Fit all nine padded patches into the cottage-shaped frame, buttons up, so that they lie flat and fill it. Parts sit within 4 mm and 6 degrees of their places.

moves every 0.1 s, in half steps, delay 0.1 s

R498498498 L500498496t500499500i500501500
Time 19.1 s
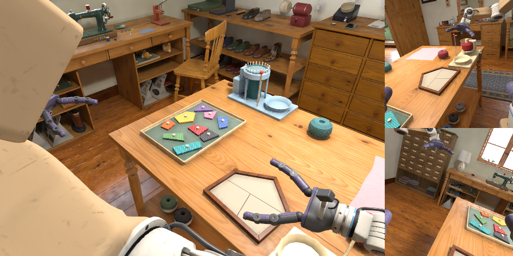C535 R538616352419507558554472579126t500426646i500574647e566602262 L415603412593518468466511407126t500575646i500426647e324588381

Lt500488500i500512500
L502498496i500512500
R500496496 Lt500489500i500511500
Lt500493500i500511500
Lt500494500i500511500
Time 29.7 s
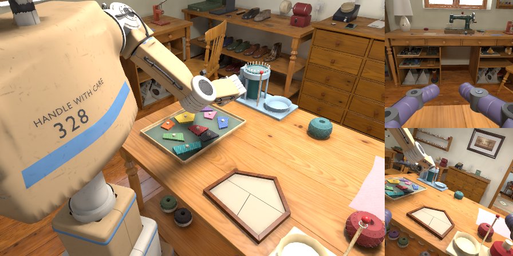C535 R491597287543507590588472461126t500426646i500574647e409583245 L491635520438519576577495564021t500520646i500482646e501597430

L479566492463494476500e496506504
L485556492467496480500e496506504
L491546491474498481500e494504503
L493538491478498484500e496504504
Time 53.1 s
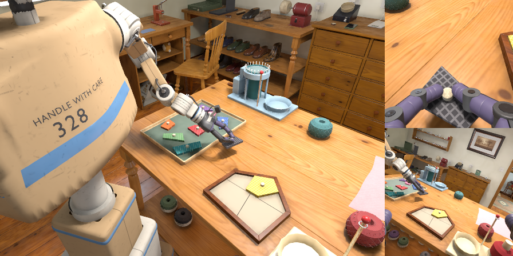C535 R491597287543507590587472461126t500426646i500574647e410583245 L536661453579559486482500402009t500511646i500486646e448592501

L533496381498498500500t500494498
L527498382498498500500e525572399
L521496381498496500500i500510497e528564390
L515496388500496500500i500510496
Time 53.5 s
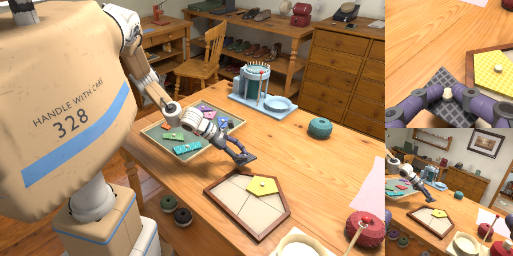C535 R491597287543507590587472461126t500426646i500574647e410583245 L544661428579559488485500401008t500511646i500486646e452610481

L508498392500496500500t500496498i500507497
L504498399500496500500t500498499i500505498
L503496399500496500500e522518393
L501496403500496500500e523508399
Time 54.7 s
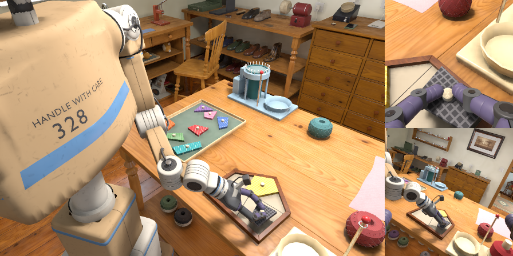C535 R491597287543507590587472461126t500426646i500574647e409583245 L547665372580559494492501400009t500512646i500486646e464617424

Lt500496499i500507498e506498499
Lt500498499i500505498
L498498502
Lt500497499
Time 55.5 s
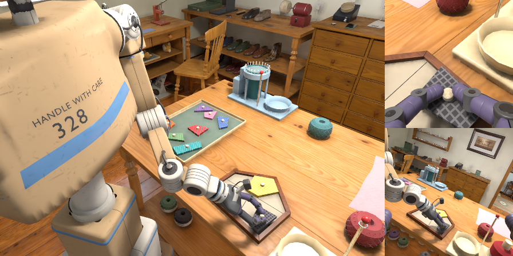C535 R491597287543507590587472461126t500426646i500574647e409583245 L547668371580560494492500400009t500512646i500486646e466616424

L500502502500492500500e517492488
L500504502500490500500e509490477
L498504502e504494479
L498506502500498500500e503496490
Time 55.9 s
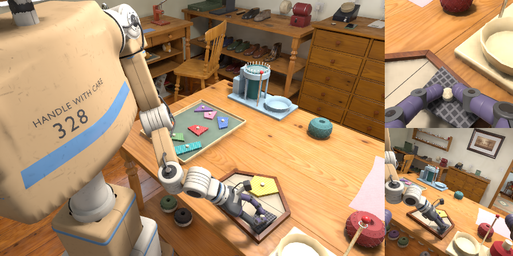C535 R491597287543507590587472461126t500426646i500574647e409583245 L547668371580560497497500400009t500512646i500486647e469615423

L498508502e505498493
L498508502e507496495
L498506498e507496493
L498506498e507496493
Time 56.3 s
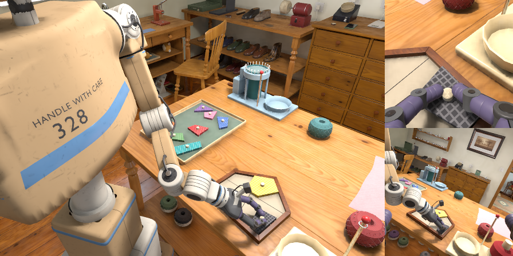C535 R491597287543507590588472461126t500426646i500574647e409583245 L547670371580560498497500400009t500512646i500486647e469615422

L498506498e507496495
L498504500e508496497
L498502500t500498499i500506497
hold
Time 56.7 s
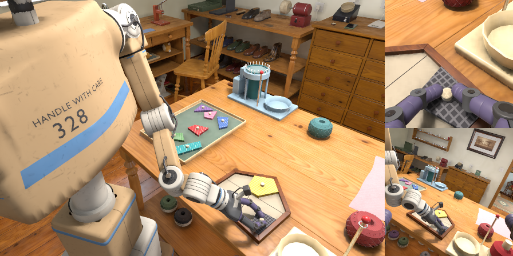C535 R491597287543507590587472461126t500426646i500574647e409583245 L547672370580560498498500400009t500511646i500485647e471614421

Li500508497
L498498502t500498499i500509497
Li500506498
Lt500499500i500501500
Lt500502500i500498500
Lt500504500i500496500
Lt500505500i500496500
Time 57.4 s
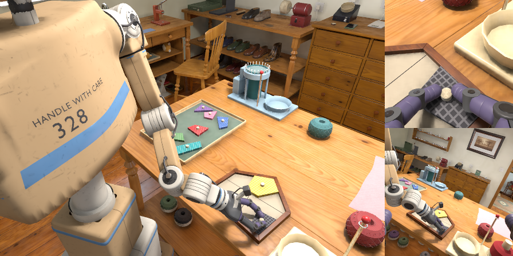C535 R491597287543507590587472461126t500426646i500574647e409583245 L547672370580560498497500400011t500512645i500484647e471614422

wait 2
Lt500502500i500498500
Li500498500
L500496502
L500492502i500498500
L498482502i500499500
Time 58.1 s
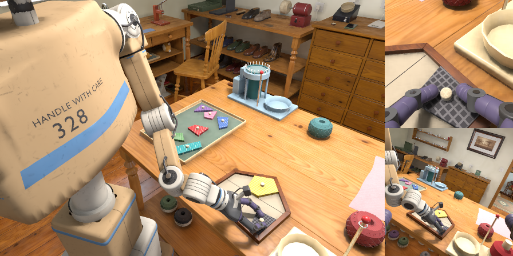C535 R491597287543507590587472461126t500426646i500574647e409583245 L547672370580560498497500400020t500516645i500480646e471614422

L499474506t500502501i500502500
L498466518
L496464537
L493474563t500501500
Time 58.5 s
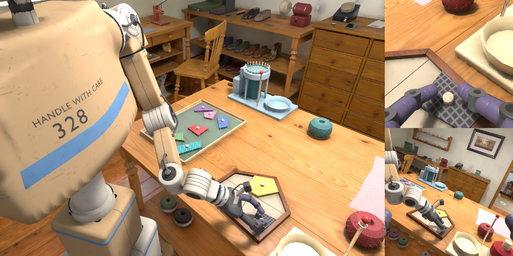C535 R491597287543507590588472461126t500426646i500574647e409583245 L547668371580560498497500400021t500518646i500480646e472615424

L494486587500502498500e506512590
L494494605e504508608
L493498612500502498500e497500611
L493500614500502498500e491492612
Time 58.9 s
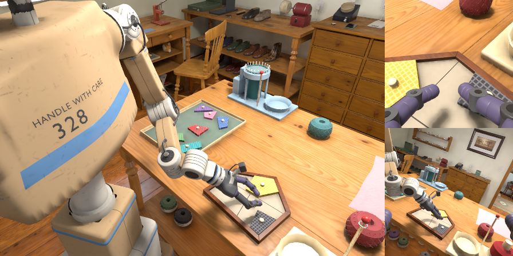C535 R491597287543507590588472461126t500426646i500574647e409584245 L546664387580560497496500400021t500519646i500481646e472617442

L493498616500502498500e489482616
L491498616500502498500e489472614
L489498618500502500500e487460614
L488498624500502500500e487446616
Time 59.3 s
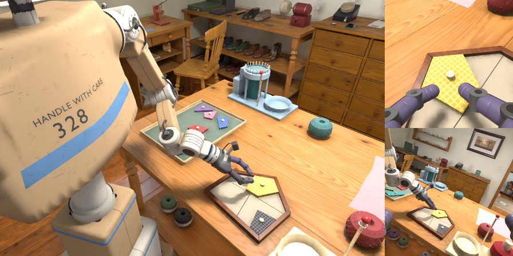C535 R491597287543507590587472461126t500426646i500574647e409583245 L544664411581559495494500400021t500519646i500481646e470614466

L486498624500504498500e488436610
L485500629e490426604
L481500629500504500500e493418593
L479498629e493414579
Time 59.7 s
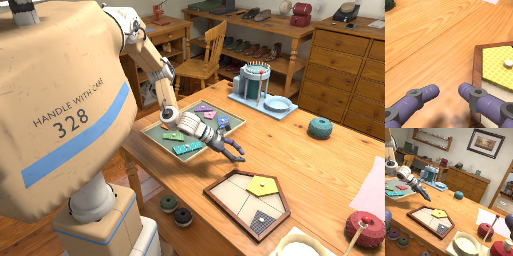C535 R491597287543507590588472461126t500426646i500574647e409583245 L541665436581559494492500400021t500519646i500481646e467601490

L476498628500502500500e495416565
L472498628500502498500e496420553
L469498630500502498500
L464498629500502498500
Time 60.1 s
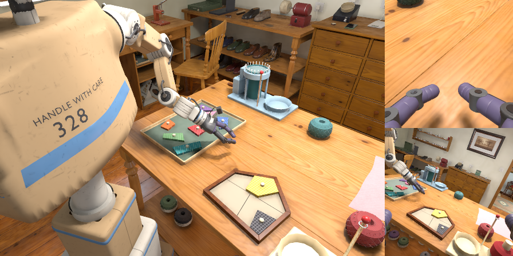C535 R491597287543507590588472461126t500426646i500574647e410583245 L536665463581559492490500400021t500519646i500481646e465583504

L465498619502502500500
L471498594502502500500
L475498577
L476498567500502498500
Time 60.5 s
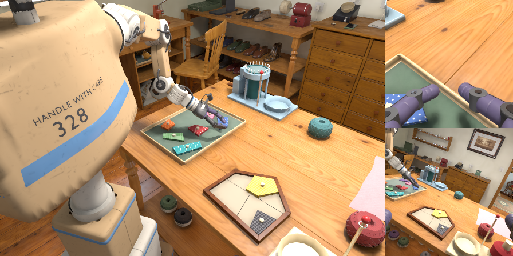C535 R491597287543507590588472461126t500426646i500574647e410583245 L529665487580559490488500401021t500519646i500481646e464572510

L474500567e461498509
L472498574e437500511
L467498582502500500500e431500510
L466496588502502500500e434506504
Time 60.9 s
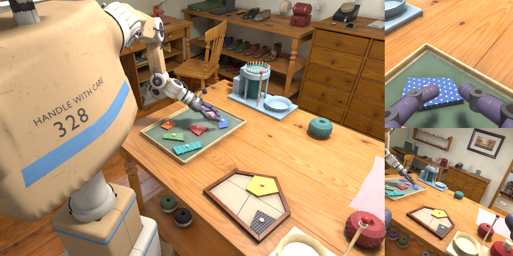C535 R492597287543507590588472461126t500426646i500574647e410583245 L524665501581558489487499401021t500519646i500481646e457571511

L461496599502502498500e433516496
L460498605500502498500e438526487
L458500604e454540483
L464508589502502500500e475550477
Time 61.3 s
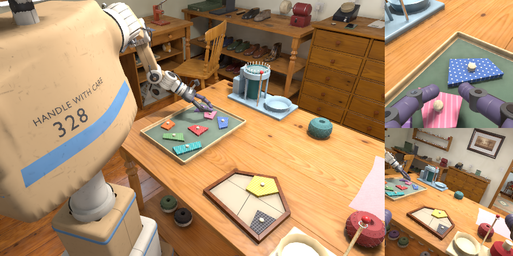C535 R491597288543507590588472461126t500426646i500574647e410583245 L516665522581558487485500401021t500519646i500481646e444574511

L470518576e496564468
L479520549e509558471
L489516523500498500500e514538478
L495508509500500500500e507518489
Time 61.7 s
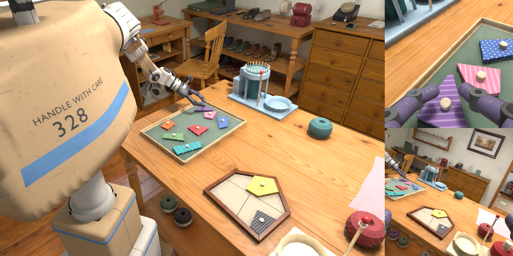C535 R491597288543507590588472461126t500426646i500574647e410583245 L510668537581557487484500401021t500519646i500481646e442585505

L496502502
hold
hold
L498504498
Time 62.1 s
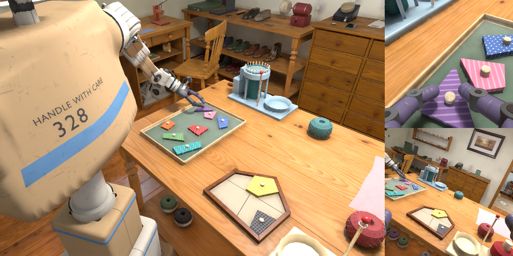C535 R492597288543507590588472461126t500426646i500574647e410583245 L509670538581557486484500401021t500519646i500481646e443588503

L500510498
L500512498
L498512500
L496510500t500496499i500505499
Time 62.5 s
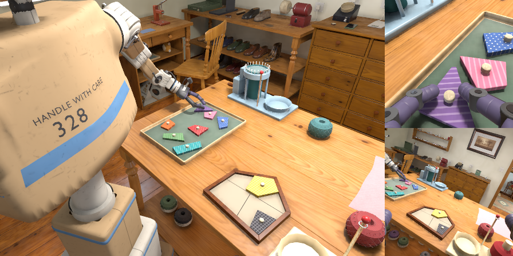C535 R492597288543507590588472461126t500426646i500574647e410583245 L509671538581557486484500401021t500519646i500481646e444590502

L498506500t500495500i500504500
Li500504500
L498500500t500501501i500503501
Lt500501500i500504501
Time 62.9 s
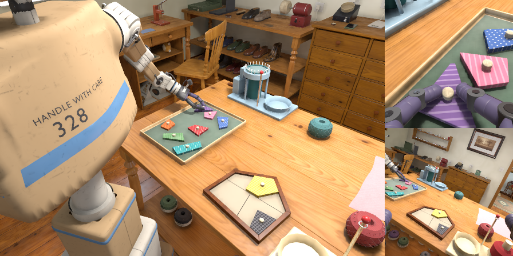C535 R491597287543507590588472461126t500426646i500574647e410583245 L509673538581557486484500401015t500516646i500485646e446592500

Li500504500
Li500505500
Lt500498499i500502499
Lt500494498i500506498
Lt500491497i500510496
Lt500492497
L498498498
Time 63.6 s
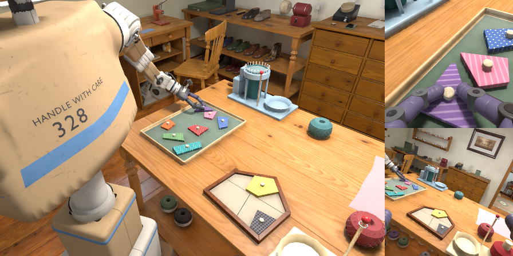C535 R491597287543507590588472461126t500426646i500574647e410583245 L509673538581557487484500401013t500517646i500487647e446592500

L498488500e478478517
L498474500
L501456492t500497499i500505498
L505448477500502500500t500498500i500503499e453438530
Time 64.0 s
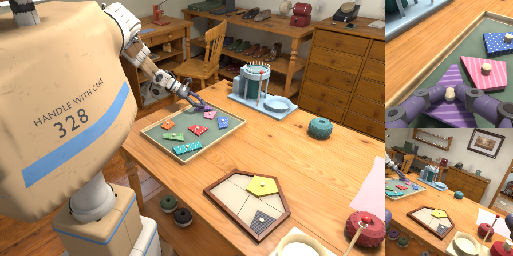C535 R492597288543507590587472461126t500426646i500574647e410584245 L509670538581558487484500401008t500514645i500489646e442588503

L518450446500508500500e454440523
L529462418500514498500e465458512
L536478395500518498500t500497499e478480504
L541490385500520498500e492492501
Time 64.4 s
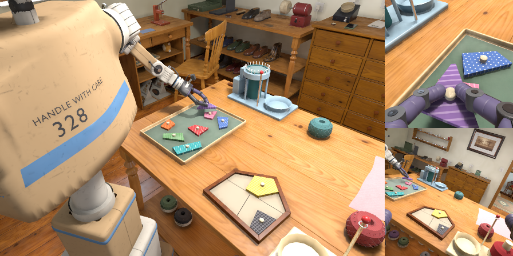C535 R491597288543507590588472461126t500426646i500574647e410583245 L514662525580558482478500402009t500515646i500489646e434577508

L544494378498520500500
L542496378498520500500t500496498i500505498
L541496381498520500500i500506497
L541496381500520500500t500495498i500507497
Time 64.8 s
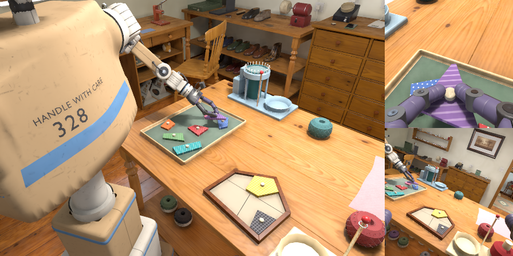C535 R492597287543507590588472461126t500426646i500574647e410583245 L524661500576558471465500406009t500514646i500489646e434576508

L543496380500518500500t500495498i500508497
L542498378500518500500t500494498
L542498376498520500500e547530491
L540496377498520500500e551532486
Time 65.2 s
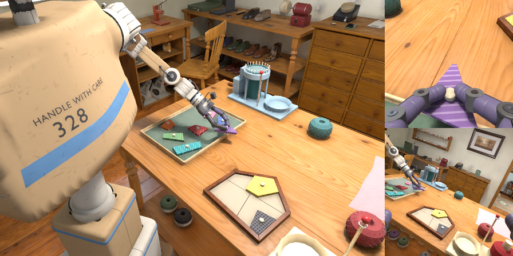C535 R491597287543507590587472461126t500426646i500574647e410583245 L533661474572558462453500412008t500514645i500489646e440581507

L540496379500520500500e552538478
L538496379500520500500e553544470
L538496379500518500500e554548464
L538496379500518500500
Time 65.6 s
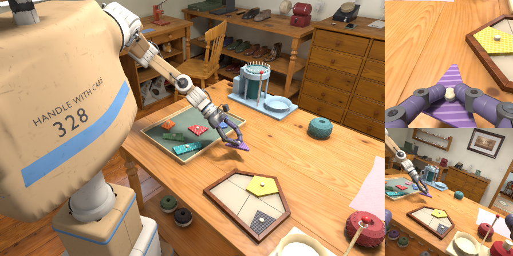C535 R491597287543507590587472461126t500426646i500574647e410583245 L542661448566557452441500419008t500514645i500489646e451589503

L539496381500520500500
L539496381498520500500
L539496381498518502500
L539498381500518502500
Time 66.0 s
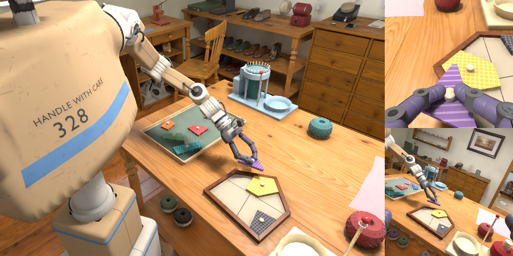C535 R492597287543507590587472461126t500426646i500574647e409583245 L551661422559557443431500428008t500514645i500489646e463600492

L539502381500520500500
L535508387500518500500
L529518404500516500500
L520524431500512500500
